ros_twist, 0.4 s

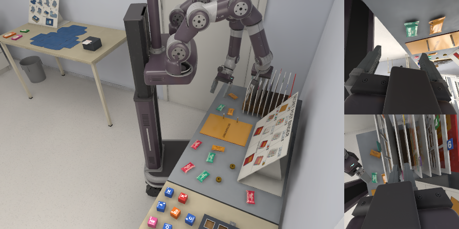R 491 -80 234, 21 46 -86, 91 -41 0, 14. L 287 5 85, -37 -52 -77, 63 -75 21, 94. Base. Camera 100 -1232 1016, -6 75 -66, 100 4 -5

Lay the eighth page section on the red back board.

right_twist: {linear: {x: 0.003, y: 0.011, z: -0.014}, angular: {x: 0.00, y: 0.00, z: 0.00}}
right_gripper: {position: 0.014}
left_twist: {linear: {x: -0.001, y: 0.000, z: 0.000}, angular: {x: 0.00, y: 0.00, z: 0.00}}
left_gripper: {position: 0.094}
cmd_vel: {linear: {x: 0.000, y: 0.000}, angular: {z: 0.000}}
